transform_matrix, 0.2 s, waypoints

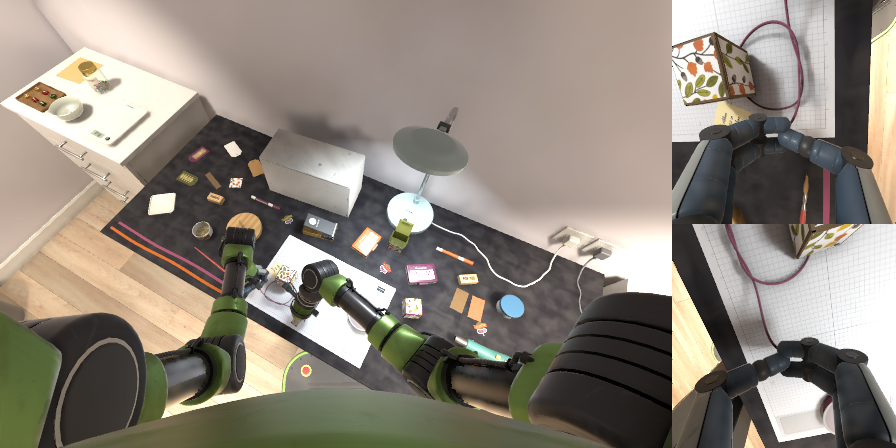R 302 92 50, 7 5 -100, 80 -60 3, 0, tips 0 -3 128, 12 2 130, -12 2 130. L 388 254 37, -1 -23 -97, -77 62 -14, 0, tips 0 3 128, 12 -3 130, -12 -2 131. Base. Head 0 62. Camera 96 0 1015, 47 0 -88, 0 -100 0
right matrix: 0.599 0.797 0.075 0.302 0.797 -0.603 0.045 0.092 0.081 0.032 -0.996 0.050; gripper: 0.000; thumb: 0.000 -0.003 0.128; index: 0.012 0.002 0.130; middle: -0.012 0.002 0.130
left matrix: -0.640 -0.768 -0.007 0.388 -0.746 0.624 -0.232 0.254 0.183 -0.143 -0.973 0.037; gripper: 0.000; thumb: 0.000 0.003 0.128; index: 0.012 -0.003 0.130; middle: -0.012 -0.002 0.131
base: 0.000 0.000 0.000
head: -0.001 1.081

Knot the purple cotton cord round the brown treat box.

right matrix: 0.608 0.790 0.077 0.318 0.789 -0.612 0.048 0.084 0.085 0.032 -0.996 0.081; thumb: 0.000 0.005 0.123; index: 0.012 -0.005 0.126; middle: -0.012 -0.006 0.126
left matrix: -0.675 -0.738 -0.004 0.396 -0.714 0.654 -0.251 0.245 0.188 -0.167 -0.968 0.065; thumb: 0.000 -0.005 0.122; index: 0.012 0.005 0.126; middle: -0.012 0.006 0.126
